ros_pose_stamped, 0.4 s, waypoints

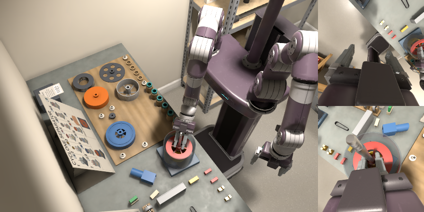R 397 96 130, 52 44 -73, 64 -77 -1, 27. L 234 411 320, 0 1 -100, 53 -85 0, 94. Base. Camera 806 540 1313, -31 -47 -82, -85 53 1
right_pose: {position: {x: 0.3973, y: 0.0964, z: 0.1302}, orientation: {x: -0.874, y: -0.316, z: -0.346, w: 0.128}}
right_gripper: {position: 0.0267}
left_pose: {position: {x: 0.2337, y: 0.4114, z: 0.3203}, orientation: {x: -0.961, y: -0.275, z: -0.003, w: 0.002}}
left_gripper: {position: 0.0940}
base: {forward: 0.0000, left: 0.0000, turn_left: 0.000}

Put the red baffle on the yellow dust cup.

right_pose: {position: {x: 0.3972, y: 0.0962, z: 0.1091}, orientation: {x: -0.874, y: -0.315, z: -0.348, w: 0.127}}
right_gripper: {position: 0.0002}
left_pose: {position: {x: 0.2337, y: 0.4107, z: 0.3204}, orientation: {x: -0.962, y: -0.272, z: -0.005, w: 0.001}}
base: {forward: 0.0000, left: 0.0007, turn_left: 0.000}
